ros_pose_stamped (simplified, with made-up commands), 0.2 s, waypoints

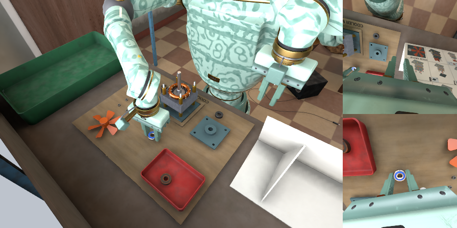R 558 27 854, 1 0 -100, 18 -98 0, 31. L 355 261 1010, 1 0 -100, -1 100 0, 21. Base. Camera 777 320 1375, -47 -44 -76, -66 75 -3
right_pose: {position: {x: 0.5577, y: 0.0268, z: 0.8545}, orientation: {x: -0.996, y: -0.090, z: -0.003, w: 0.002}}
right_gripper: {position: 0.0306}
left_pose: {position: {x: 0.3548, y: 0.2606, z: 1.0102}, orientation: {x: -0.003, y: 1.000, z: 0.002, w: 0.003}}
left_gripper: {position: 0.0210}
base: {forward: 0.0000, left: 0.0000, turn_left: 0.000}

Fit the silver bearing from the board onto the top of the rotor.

right_pose: {position: {x: 0.5212, y: 0.0220, z: 0.9323}, orientation: {x: -0.996, y: -0.089, z: -0.008, w: 0.000}}
right_gripper: {position: 0.0208}
left_pose: {position: {x: 0.3536, y: 0.2603, z: 1.0110}, orientation: {x: -0.003, y: 1.000, z: 0.002, w: 0.003}}
base: {forward: -0.0003, left: -0.0004, turn_left: 0.000}
